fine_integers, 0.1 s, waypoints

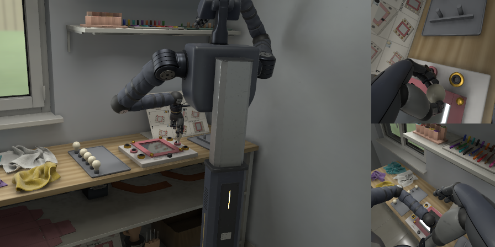R 288 -28 1459, -33 38 -87, 76 65 0, 96, tips 15 -12 123, 21 106 124, 4 106 125, -13 107 122, -28 104 102. L 414 48 872, -22 11 -97, -87 44 24, 30, tips 15 -24 124, 24 -68 125, 6 -69 125, -10 -43 56, -22 -42 51. Base. Camera -1414 618 1503, 91 -30 -28, -30 -95 5
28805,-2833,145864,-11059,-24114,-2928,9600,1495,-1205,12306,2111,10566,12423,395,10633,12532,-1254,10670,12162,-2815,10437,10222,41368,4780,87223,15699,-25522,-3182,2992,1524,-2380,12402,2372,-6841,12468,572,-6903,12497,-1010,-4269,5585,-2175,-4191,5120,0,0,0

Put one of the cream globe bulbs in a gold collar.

28775,-2849,145874,-11170,-24049,-2959,9600,1492,-1200,12307,2112,10562,12425,393,10631,12533,-1256,10666,12164,-2816,10434,10224,41064,576,86119,15943,-25426,-3031,1492,1633,-4231,11913,2270,-6077,12279,550,-5937,12201,-1028,-4292,5543,-2107,-4102,5227,34,1,-1
